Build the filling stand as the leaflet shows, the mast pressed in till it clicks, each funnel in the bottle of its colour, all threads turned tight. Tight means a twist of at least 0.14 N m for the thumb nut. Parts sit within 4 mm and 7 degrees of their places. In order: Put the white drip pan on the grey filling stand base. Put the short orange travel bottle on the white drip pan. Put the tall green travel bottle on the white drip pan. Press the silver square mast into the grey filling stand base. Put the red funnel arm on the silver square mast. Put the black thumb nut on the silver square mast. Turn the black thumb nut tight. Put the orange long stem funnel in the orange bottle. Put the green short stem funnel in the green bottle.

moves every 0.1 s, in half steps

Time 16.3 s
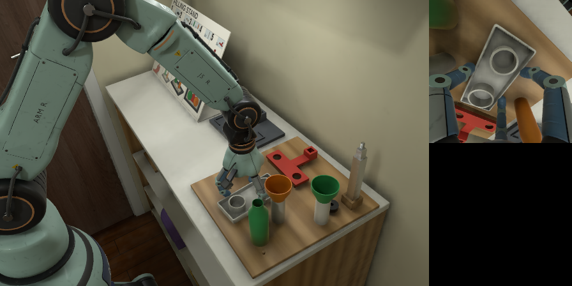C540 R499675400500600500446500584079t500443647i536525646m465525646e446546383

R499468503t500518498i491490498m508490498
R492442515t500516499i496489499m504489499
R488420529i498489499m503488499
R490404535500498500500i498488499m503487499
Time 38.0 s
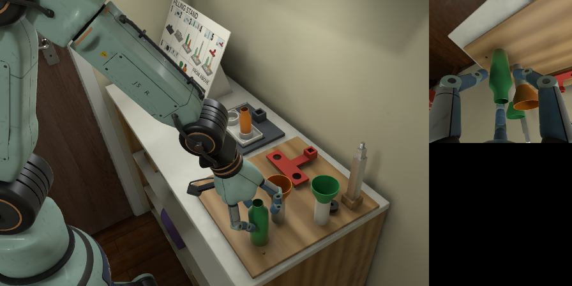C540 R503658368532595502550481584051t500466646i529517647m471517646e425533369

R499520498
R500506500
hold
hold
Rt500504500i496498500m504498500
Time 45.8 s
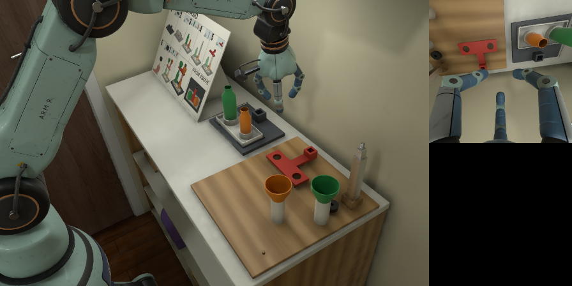C540 R526633433509599512516487598050t500467647i529516646m471517647e444548389

R569506412497522505500
R571504411497524505500
R569498412497524505500
R567494412495522506500
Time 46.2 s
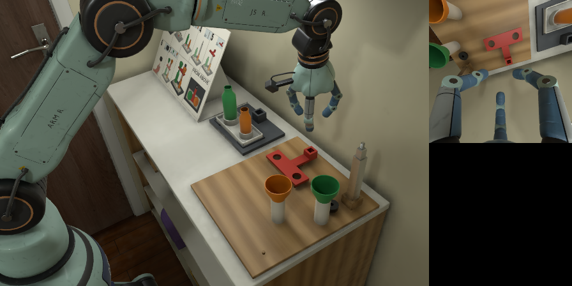C540 R541633413506599509534489593050t500467647i529516646m471517647e454554384

R566492410495522504500
R568486414493522504500
R568476422489522505500
R560478435489520505500
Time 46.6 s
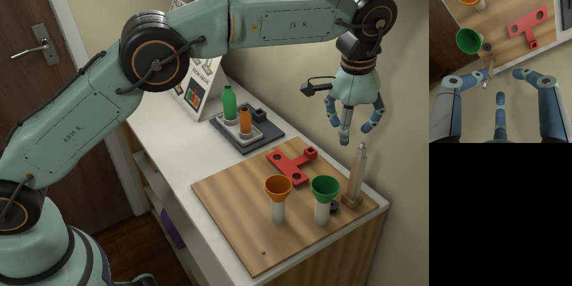C540 R556629395502600502549497587050t500467647i529516646m471517647e467567378

R545486450493514504500
R526494469497508503500
R509498489
hold
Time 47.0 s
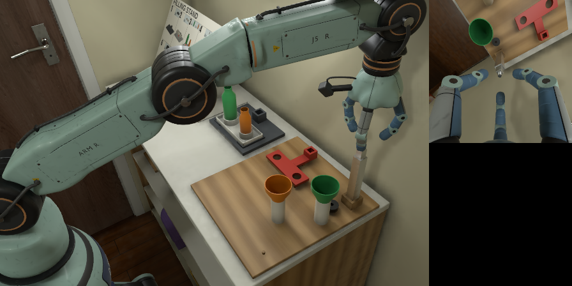C540 R560628389500600500554500584050t500467647i529516646m471517647e476582375

hold
hold
hold
R498528501t500506500i496498500m505497500
R496556499
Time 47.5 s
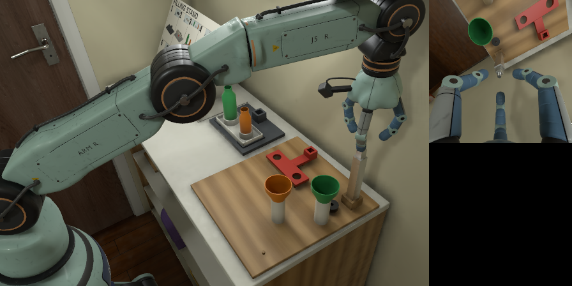C540 R560630389500600500554500584048t500468647i528516646m472516647e475580376

R496572499i496498500m505497500
R496578499t500503499m503498499
R497572499t500506498i493496498m507496497
R498558501t500499500i499499500m501500500
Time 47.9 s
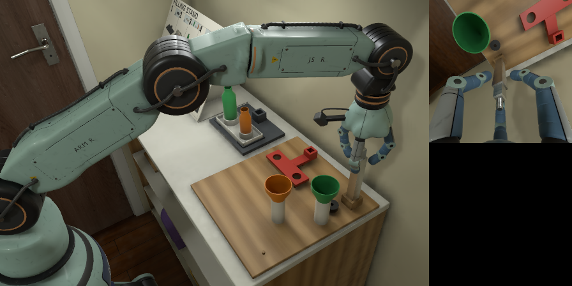C540 R559647389500600500554500584035t500475646i523513646m478513646e474578376

R500530500t500498501m499501501
R500508500t500497501
hold
hold
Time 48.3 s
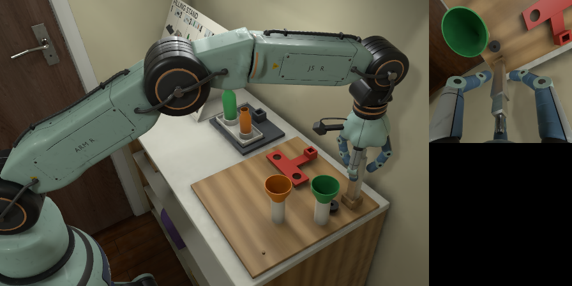C540 R559650389500600500554500584037t500473647i523513646m477513647e474578376

R500500500t500506500i495498500m505497500
Rt500512500i490495500m510494500
Rt500512500i490495500m510494500
Rt500505500i493496500m504497500
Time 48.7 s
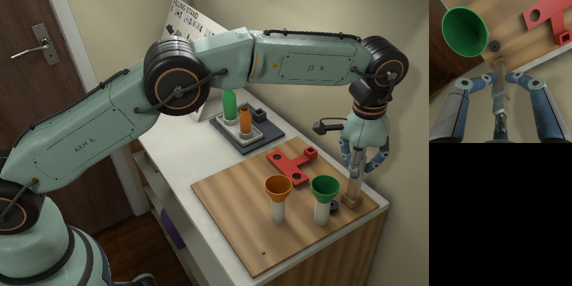C540 R559650389501600500554500584020t500482648i515509647m484510648e474578376

Rt500504497i496498497m506496496
Rt500509495i492495494m512491492
R500496500t500510494i490494493m514490491
R500464500t500508496i493497496m510492494
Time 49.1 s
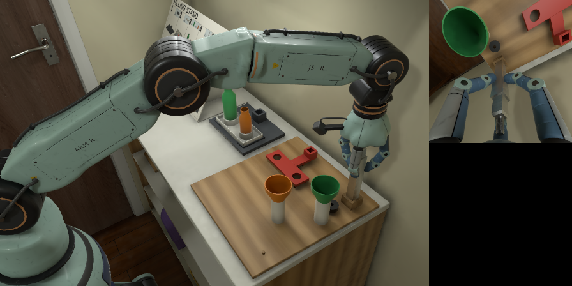C540 R559650389500600500554500584018t500483646i514507645m485510646e474578376

R497434505i494497497
R486434529
R470452559t500509495i492496496m511491493
R456474587t500510495i491496495m512490492
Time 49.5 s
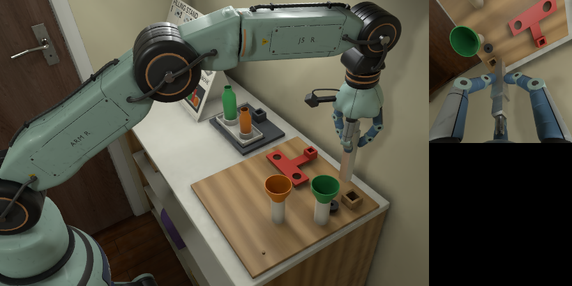C540 R555637398501600500554499584018t500483646i514508645m485510646e470573379

R445488605500498500500t500512494i489495494m514489491
R441494613
R441498613i490495495
R443500612
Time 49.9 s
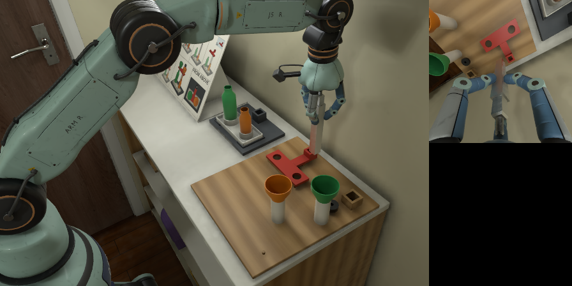C540 R542636423501600500553499585017t500483646i513507644m485510646e462565389

R441498615500498500500
R441498613m513488492
R441498615503498501500
R443498614
